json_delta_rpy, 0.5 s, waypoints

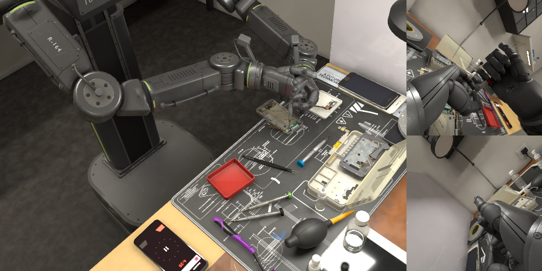R 562 192 163, 40 92 -1, 92 -40 -2, 0, tips 46 84 65, 19 39 47, 4 38 45, -11 35 39, -24 38 55. L 542 133 86, 0 -100 1, -100 0 0, 4, tips 14 -27 91, 15 -49 92, 6 -37 62, -8 -34 55, -18 -33 50. Base. Camera 937 -415 763, -53 39 -75, 69 72 -11

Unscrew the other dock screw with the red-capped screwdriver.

{"right": {"position": {"x": 0.0, "y": 0.0, "z": -0.1}, "rotation": {"roll": 0.2, "pitch": 0.0, "yaw": 0.0}, "thumb": {"thumb_x": 0.0, "thumb_y": 0.0, "thumb_z": -0.1}, "index": {"index_x": 0.6, "index_y": 2.0, "index_z": -0.1}, "middle": {"middle_x": 0.0, "middle_y": 2.1, "middle_z": -0.4}, "ring": {"ring_x": -0.1, "ring_y": 1.3, "ring_z": -0.6}, "little": {"little_x": -0.1, "little_y": 0.2, "little_z": -0.8}}, "left": {"position": {"x": 0.2, "y": -0.2, "z": -0.3}, "grip": 0.00, "thumb": {"thumb_x": 0.5, "thumb_y": -3.8, "thumb_z": -0.3}, "index": {"index_x": 0.3, "index_y": 3.4, "index_z": -1.0}, "middle": {"middle_x": 0.0, "middle_y": 0.0, "middle_z": -0.4}, "little": {"little_x": 0.2, "little_y": -0.4, "little_z": -0.5}}, "base": {"forward": 0.1, "left": 0.0, "turn_left": 0.0}}
